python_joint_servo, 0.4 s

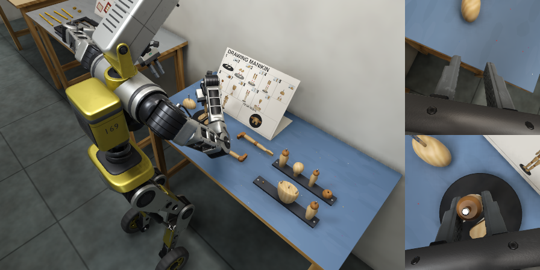R joints 36 6 -49 93 -144 84 -7, 450 63 101, 22 40 -89, 88 -47 1, 25. L joints 47 87 -65 102 -60 58 -76, 383 352 155, 16 -56 -82, -97 -26 -1, 31. Torso joints 416. Base. Camera -257 -738 979, 45 53 -72, 75 -66 -1
right.servo_j([0.634, 0.104, -0.860, 1.624, -2.514, 1.474, -0.126])
right.gripper.move(0.025)
left.servo_j([0.814, 1.520, -1.130, 1.773, -1.048, 1.020, -1.318])
left.gripper.move(0.031)
torso.move(0.416)
base.move(0.000, 0.000, 0.000)

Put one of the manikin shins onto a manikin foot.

right.servo_j([0.622, 0.106, -0.869, 1.606, -2.521, 1.446, -0.134])
right.gripper.move(0.000)
